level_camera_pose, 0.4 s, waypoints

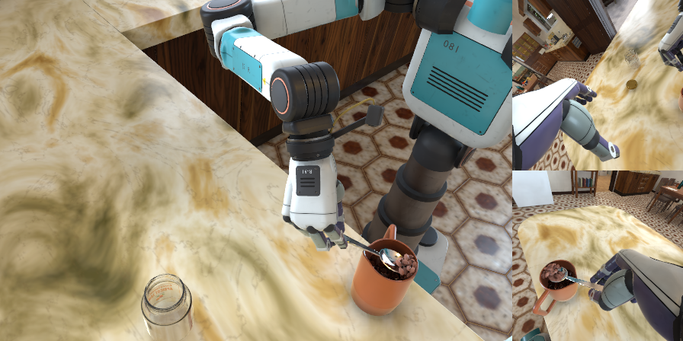R 154 524 366, 44 90 4, -26 17 -95, 7, tips 14 36 122, 23 60 122, 6 56 122, -8 29 64, -17 31 57. L 265 373 127, 0 100 0, 98 0 19, 93, tips 15 10 122, 21 -103 119, 4 -105 123, -13 -106 119, -28 -102 98. Camera 658, 5 73 68, 100 -6 0
R539631341544590504474517405007t500500500i500500500m500500500r500500500l500500500 L566593282500600500598500519093t500500500i500500500m500500500r500500500l500500500

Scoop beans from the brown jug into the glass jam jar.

R538632341549587505476519405000t502516494i499493498m499496498r500500498l501500501
